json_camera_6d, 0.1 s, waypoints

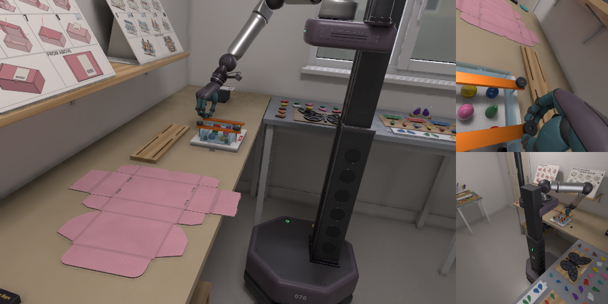R -89 -161 1362, -6 91 42, -74 23 -62, 19, tips 14 29 124, 24 61 124, 6 64 125, -10 40 63, -21 39 57. Base. Camera 1294, 7 -91 -42
{"arm": {"position": [-0.089, -0.161, 1.362], "rotation": [0.664, 0.352, -0.660, -0.745, 0.235, -0.624], "gripper": 0.019, "thumb": [0.014, 0.029, 0.124], "index": [0.024, 0.061, 0.124], "middle": [0.006, 0.064, 0.125], "ring": [-0.010, 0.040, 0.063], "little": [-0.021, 0.039, 0.057]}, "base": [0.000, 0.000, 0.000]}

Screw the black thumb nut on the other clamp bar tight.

{"arm": {"position": [-0.092, -0.162, 1.361], "rotation": [-0.017, 0.410, -0.912, -0.997, -0.078, -0.016], "gripper": 0.004, "thumb": [0.017, 0.045, 0.119], "index": [0.023, 0.056, 0.122], "middle": [0.006, 0.056, 0.121], "ring": [-0.010, 0.040, 0.060], "little": [-0.020, 0.039, 0.055]}, "base": [0.000, -0.001, 0.000]}
